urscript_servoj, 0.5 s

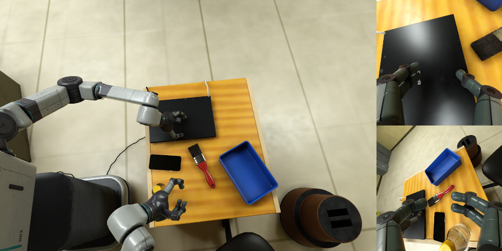R joints 61 18 -37 104 -149 87 -27, 648 0 268, 69 30 -66, -8 -87 -48, 40, tips 0 -29 130, 12 28 130, -12 28 130. L joints 38 47 -27 95 -143 69 -79, 667 330 47, 58 5 -81, -18 -97 -18, 69, tips 0 42 145, 12 -45 147, -12 -45 147. Torso joints 217. Camera 663 -50 1089, 3 34 -94, 99 -11 0
servoj([1.0569, 0.3106, -0.6383, 1.8221, -2.6052, 1.5103, -0.4635]) # right
rq_move(173) # right
set_thumb([0.000, -0.029, 0.130]) # right
set_index([0.012, 0.028, 0.130]) # right
set_middle([-0.012, 0.028, 0.130]) # right
servoj([0.6630, 0.8266, -0.4795, 1.6665, -2.4913, 1.2090, -1.3837]) # left
rq_move(115) # left
set_thumb([0.000, 0.042, 0.145]) # left
set_index([0.012, -0.045, 0.147]) # left
set_middle([-0.012, -0.045, 0.147]) # left
set_torso([0.217])

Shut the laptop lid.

servoj([1.0596, 0.3124, -0.6365, 1.8345, -2.6047, 1.5194, -0.4592]) # right
rq_move(174) # right
servoj([0.7089, 0.8350, -0.4990, 1.7046, -2.5242, 1.2970, -1.3645]) # left
rq_move(80) # left
set_thumb([0.000, 0.058, 0.146]) # left
